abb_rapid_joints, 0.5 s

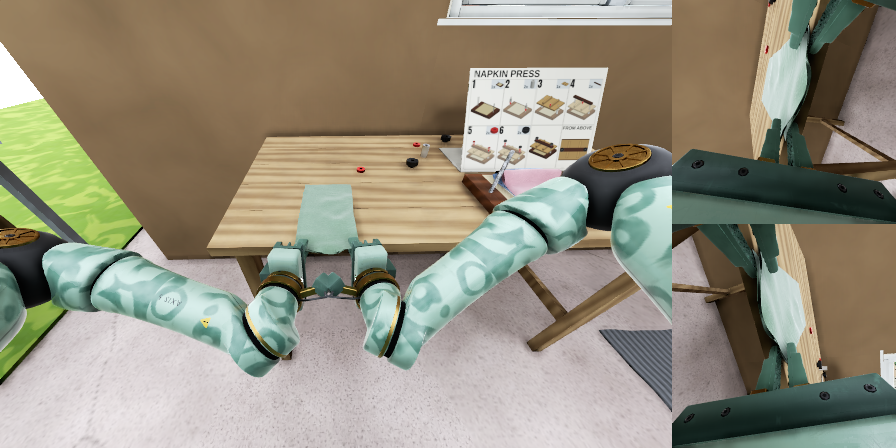R joints 118 18 -127 130 44 -116 75, 570 -58 11, 95 13 -28, 28 0 96, 10. L joints 101 26 -110 129 35 -114 55, 570 50 10, 95 -15 -29, -29 0 -96, 11. Torso joints 141. Base. Head -3 41. Camera 248 -4 358, 75 -4 -66, -5 -100 0
T_ROB_R: MoveAbsJ [118.1,18.4,-126.6,129.7,44.3,-115.8,75.0], vmax, fine, tool0;
T_ROB_R: g_MoveTo 10.5;
T_ROB_L: MoveAbsJ [101.5,26.1,-110.1,129.0,34.9,-114.4,55.3], vmax, fine, tool0;
T_ROB_L: g_MoveTo 10.8;
Set_torso [141.1];
Set_base [0.0,0.0,0.0];
Set_head [-2.9,41.3];

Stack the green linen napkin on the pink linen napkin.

T_ROB_R: MoveAbsJ [117.2,18.2,-127.0,129.3,43.7,-116.0,75.3], vmax, fine, tool0;
T_ROB_R: g_MoveTo 5.5;
T_ROB_L: MoveAbsJ [101.1,25.9,-110.9,128.5,34.0,-114.0,55.7], vmax, fine, tool0;
T_ROB_L: g_MoveTo 0.0;
Set_base [0.1,0.0,0.0];
